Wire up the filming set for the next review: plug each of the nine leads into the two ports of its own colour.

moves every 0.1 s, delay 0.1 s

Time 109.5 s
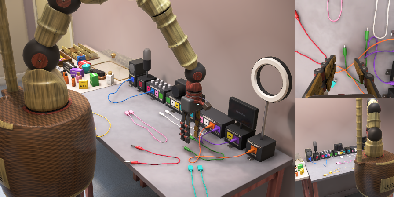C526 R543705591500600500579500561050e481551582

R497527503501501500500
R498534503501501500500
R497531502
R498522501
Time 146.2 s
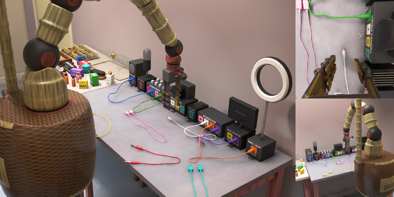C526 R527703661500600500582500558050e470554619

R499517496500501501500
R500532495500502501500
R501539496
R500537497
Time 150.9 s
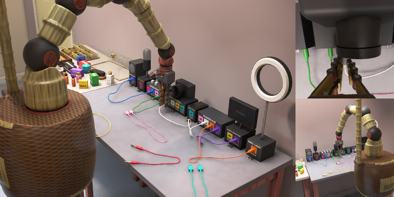C526 R519713684500600500557500418011e468565634

R507498503
R506498503
R505498502
R505497502501500499500
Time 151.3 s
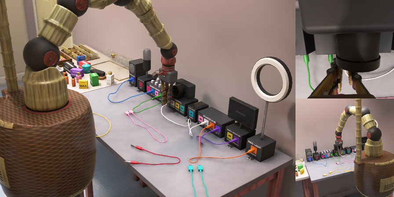C526 R523713686500600500558500419011e470568635

R506496503
R508496504
R510496506501500498500
R510496506502500498500
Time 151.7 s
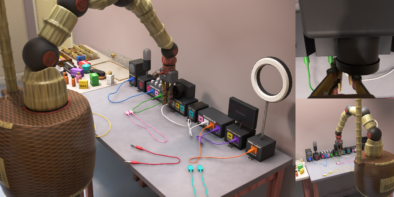C526 R523713686500600500558500419011e471569635

R511496507
R512495508
R512494508502500497500
R513494508503500496500
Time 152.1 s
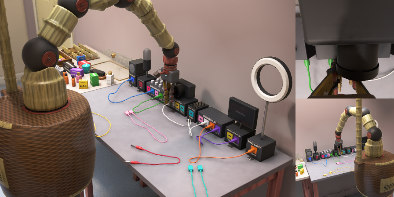C526 R524713687500600500558500419011e471570635

hold
R509495506503500497500
R505496503502500498500
R501498500501500499500
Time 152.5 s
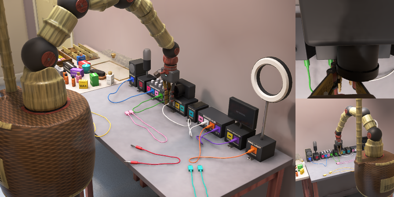C526 R525713687500600500559500419011e471570635

R498499498
R497499497
R497499497500500500500
hold
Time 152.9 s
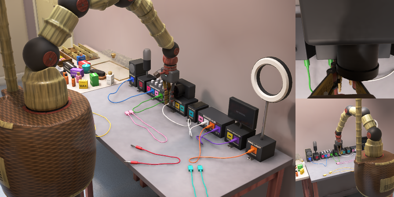C526 R525713687500600501559500419011e471569635

hold
R498499498500500500510
R499499498500500501509
hold
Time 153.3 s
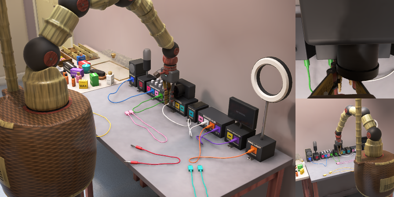C526 R525713687501600501559500419011e471568635

hold
hold
R500498499
hold
